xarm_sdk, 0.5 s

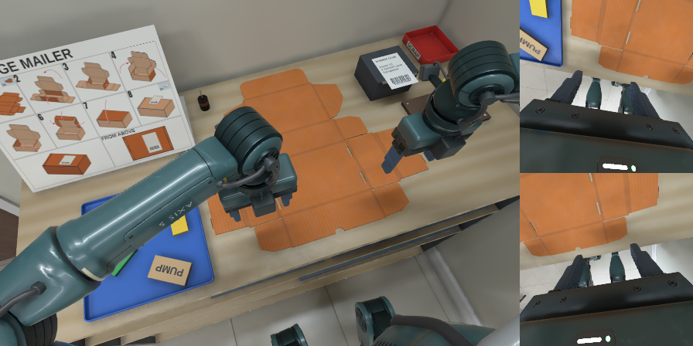R 394 -150 182, 1 2 -100, 0 -100 -2, 78. L 390 138 182, 1 -3 -100, 0 -100 3, 78. Base. Camera 196 174 678, 46 -10 -88, -29 -96 -5
right.set_servo_cartesian([393.9, -149.8, 182.4, -178.6, -0.6, -0.1])
right.set_gripper_position(602)
left.set_servo_cartesian([390.4, 137.8, 182.4, 178.4, -0.4, 0.0])
left.set_gripper_position(602)
base.move(0.0, 0.0, 0.0)

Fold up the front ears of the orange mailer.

right.set_servo_cartesian([388.1, -186.4, 70.1, -176.2, -1.6, -0.1])
right.set_gripper_position(385)
left.set_servo_cartesian([385.9, 138.8, 70.2, 176.3, -1.1, 0.1])
left.set_gripper_position(385)
base.move(-0.1, -0.1, 0.0)
